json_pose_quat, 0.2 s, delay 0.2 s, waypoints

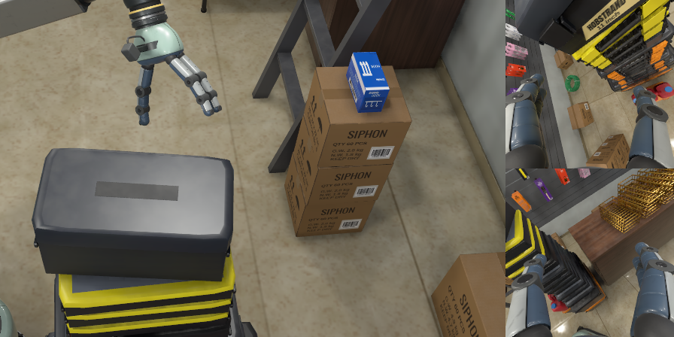R 651 -183 1252, 79 35 -51, 25 -94 -24, 126, tips 0 -75 146, 12 74 147, -12 74 147. L 644 417 1311, 63 -30 -71, -77 -24 -59, 126, tips 0 75 145, 12 -74 147, -12 -74 147. Camera 1125 -200 2200, -28 54 -79, 81 58 11
{"right": {"position": [0.651, -0.183, 1.252], "rotation": [0.170, -0.866, -0.054, -0.467], "gripper": 0.126, "thumb": [0.000, -0.075, 0.146], "index": [0.012, 0.074, 0.147], "middle": [-0.012, 0.074, 0.147]}, "left": {"position": [0.644, 0.417, 1.311], "rotation": [0.103, -0.697, 0.610, -0.363], "gripper": 0.126, "thumb": [0.000, 0.075, 0.145], "index": [0.012, -0.074, 0.147], "middle": [-0.012, -0.074, 0.147]}}

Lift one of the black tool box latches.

{"right": {"position": [0.650, -0.183, 1.253]}, "left": {"position": [0.657, 0.419, 1.323], "rotation": [0.166, -0.602, 0.719, -0.306]}}
